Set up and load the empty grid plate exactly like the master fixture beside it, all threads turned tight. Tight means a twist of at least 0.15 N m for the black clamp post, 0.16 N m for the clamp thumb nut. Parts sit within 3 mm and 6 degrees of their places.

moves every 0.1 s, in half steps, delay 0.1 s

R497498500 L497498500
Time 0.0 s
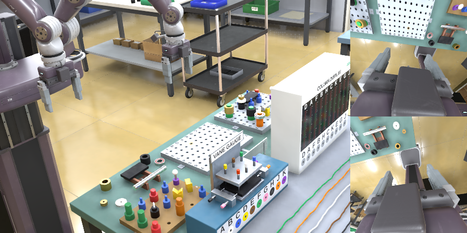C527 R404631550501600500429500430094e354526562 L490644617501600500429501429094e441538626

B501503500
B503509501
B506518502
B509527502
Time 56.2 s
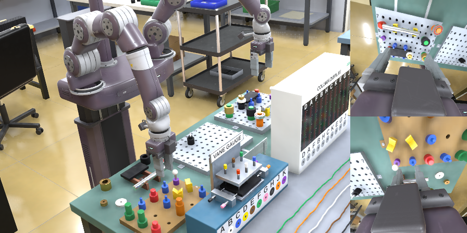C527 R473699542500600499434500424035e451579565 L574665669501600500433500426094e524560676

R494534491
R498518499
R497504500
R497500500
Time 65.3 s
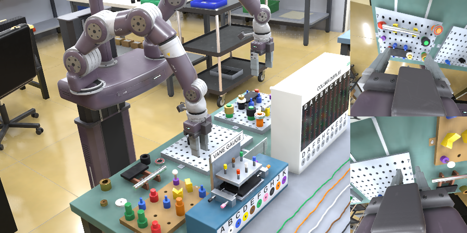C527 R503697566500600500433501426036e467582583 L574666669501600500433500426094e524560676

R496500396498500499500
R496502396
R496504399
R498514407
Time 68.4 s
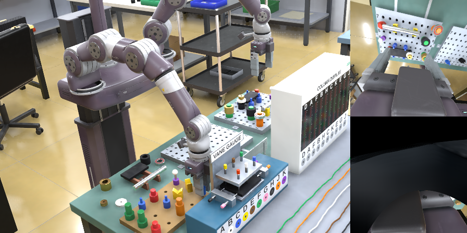C527 R503708533501600499433500426021e465599565 L574666669501600500433500426094e524560676

R510484589
R511494601
R511498609
R512498610
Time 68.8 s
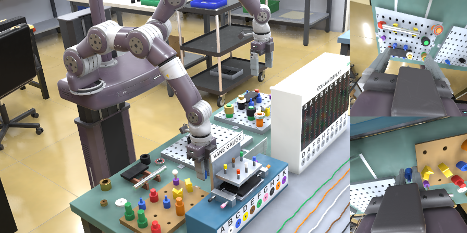C527 R506705553500600499433500426021e469592577 L574666669501600500433500426094e524560676

R512498610
R511498609
R511498609
R511498609
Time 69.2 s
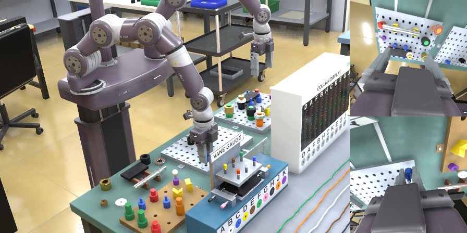C527 R509705577501600499433500426021e474588592 L574666669501600500433500426094e524560676

R512498610
R512500610502498501500
R512498610
R513498605
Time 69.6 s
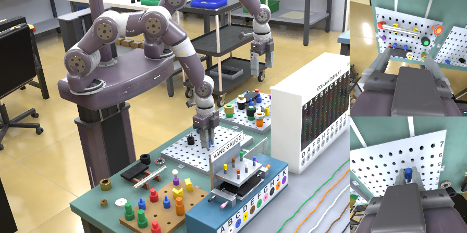C527 R512705602500600499433499426021e476588608 L574666669501600500433500426094e524560676

R512498600
R510500589
R507506562
R503512534
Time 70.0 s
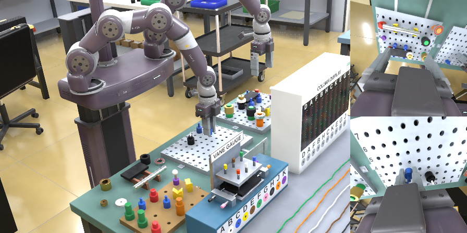C527 R515706622500600499433500425021e477590620 L574666669501600500433500426094e524560676

R501508513
hold
R497498500
hold
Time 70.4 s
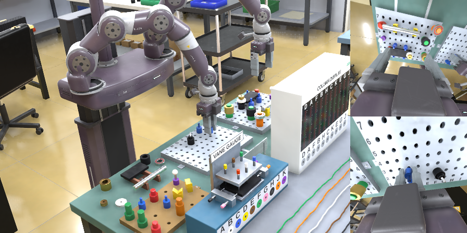C527 R516707625500600500433500425021e478591621 L574666669501600500433500426094e524560676

hold
hold
R498500499
R498506499
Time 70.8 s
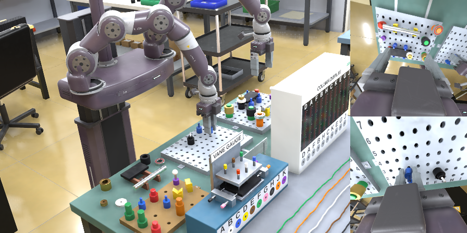C527 R516707625500600500433500425021e478591621 L574666669501600500433500426094e524560676

R498508499
R498508499
R498508499
R497508500
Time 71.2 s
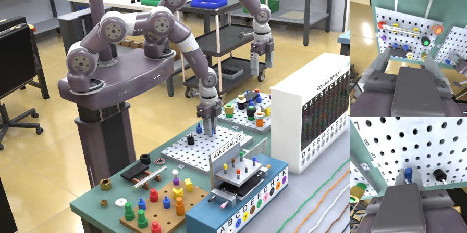C527 R516710625500600500433500425021e478593621 L574666669501600500433500426094e524560676

R497508500
R497508500
R497508500
R497510500
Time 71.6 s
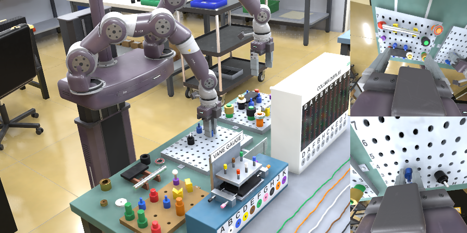C527 R516711625500600500433500425021e479595621 L574666669501600500433500426094e524560676

hold
R497502500
R497500500502500501511
hold
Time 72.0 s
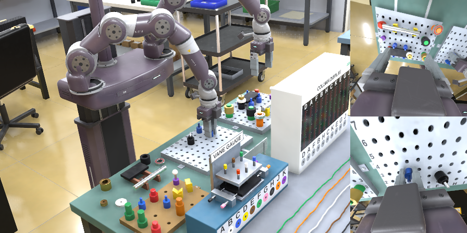C527 R516712625500600501433500426032e479595621 L574666669501600500433500426094e524560676

hold
R496496499
hold
hold
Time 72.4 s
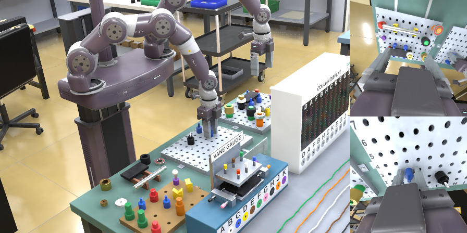C527 R516711625500600501433501425032e479595621 L574665669501600500433500426094e524560676

hold
R498482499
R498464499
R494446491498502499500
R486436478
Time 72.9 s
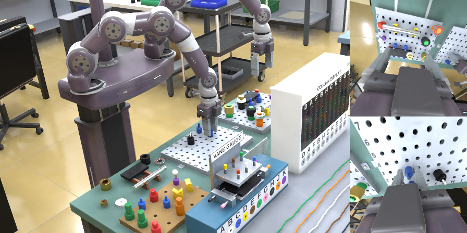C527 R516706625500600501433501426032e477589620 L574666669501600500433500426094e524560676

R476444451500506500500
R467460422500512500504
R462476409499514502500
R460488405499514502500
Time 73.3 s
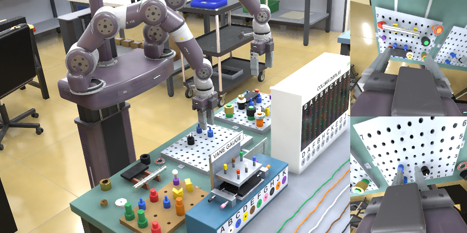C527 R510696612501600500429501430036e472579611 L574666669501600500433500426094e524560676

R460494405499514502500
R460498405499514502500e490488439 Le500502503
R460500405498514499500
R460500405498514499500
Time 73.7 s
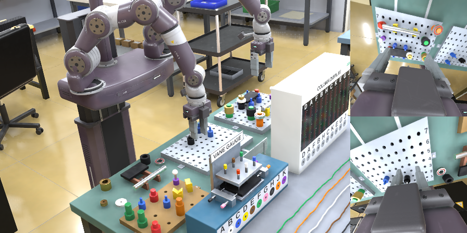C527 R502695591500600501422500438036e468576597 L574666669501600500433500426094e524560676

R458498404497514500500
R460500405497514500500
R460500405497514500500
R460500405499514502500
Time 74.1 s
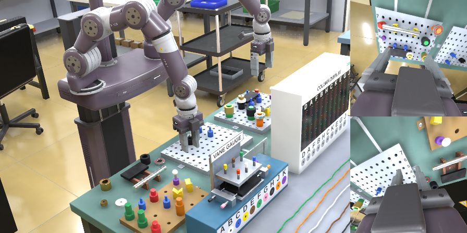C527 R494695570501600500415501447036e463576583 L574666669501600500433500426094e524560676

R460498405499514502500
R460498405497514500500
R458500404497514500500
R459502402497514500500
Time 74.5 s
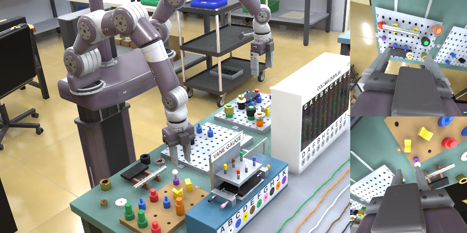C527 R485695549500600500410500456036e456578571 L574666669501600500433500426094e524560676

R461506403497514500500
R462514409497514500500
R465524418498514499500
R472534436498512499500
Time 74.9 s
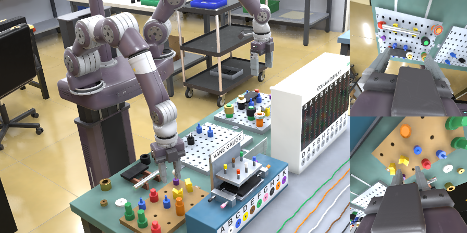C527 R477697529500600499406500466036e450584559 L574666669501600500433500426094e524560676

R484536461
R493530483
R498516496
R497504500
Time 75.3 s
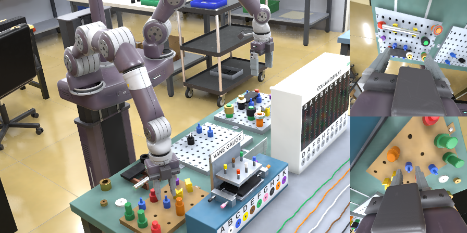C527 R474704521500600499405500470036e449590555 L574666669501600500433500426094e524560676

hold
hold
R498514499
R500530500
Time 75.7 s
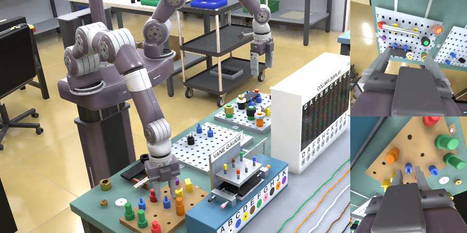C527 R474705521500600498405500470036e450591555 L574665669501600500433500426094e524560676

R500532500
R497526500
R497514500
hold
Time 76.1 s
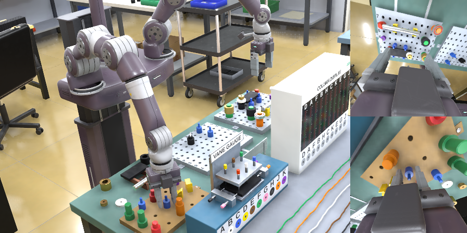C527 R474712521500600499405500470036e450596554 L574666669501600500433500426094e524560676

hold
R499498502500500500464
hold
hold
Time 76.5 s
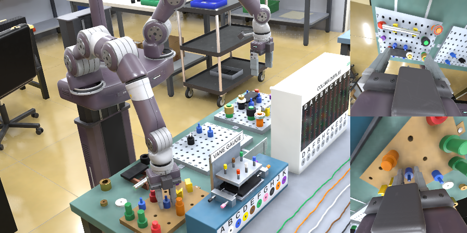C527 R474711521500600498405500470021e451596554 L574666669501600500433500426094e524560676

hold
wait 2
R497484500
R498468503
R499452512
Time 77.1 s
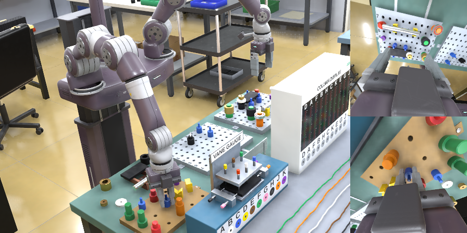C527 R474708521500600498405500470021e450593554 L574666669501600500433500426094e524560676

R503440524
R508438550500498500500
R512444575502494501500
R518456589502492501500
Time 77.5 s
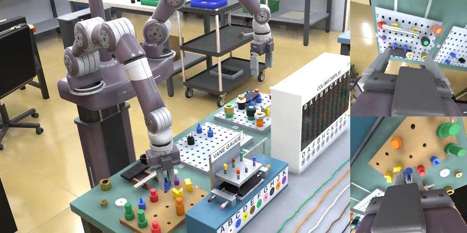C527 R476696532500600498405500468021e450580563 L574666669501600500433500426094e524560676

R518468599502492501500
R518478602503492500500
R518486602503492500500
R518492602503494500500
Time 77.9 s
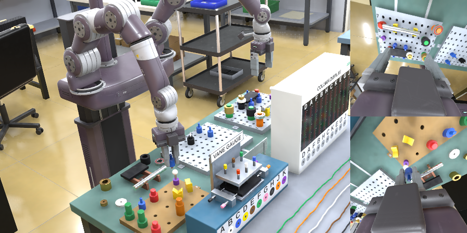C527 R481690554500600498407499462021e454572576 L574666669501600500433500426094e524560676

R519494604503494500500
R519496604503492500500
R517498603501492498500
R520500603501492498500
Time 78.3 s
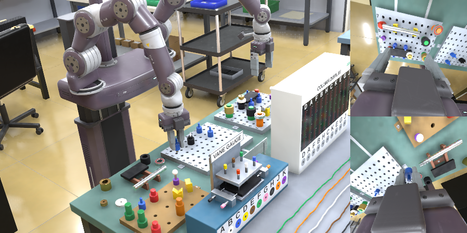C527 R485690576500600498410500457021e458569590 L574666669501600500433500426094e524560676

R517500603502492501500
R518498602503492500500
R520500603503492500500
R520502603503492500500
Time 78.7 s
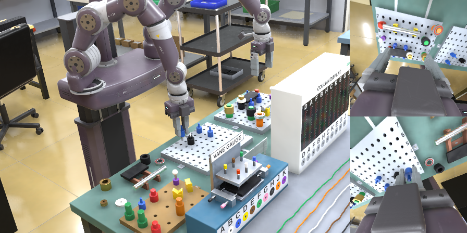C527 R490690599500600498412499452021e462568604 L574666669501600500433500426094e524560676

R518506602501492498500
R518518599501492498500
R516532590503494500500
R511552560503496500500
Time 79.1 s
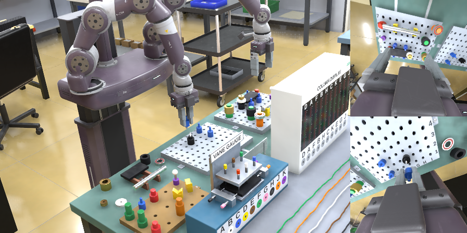C527 R494694621500600498415499447021e466573619 L574666669501600500433500426094e524560676

R505566528
R499556509
R497538500
R497518500
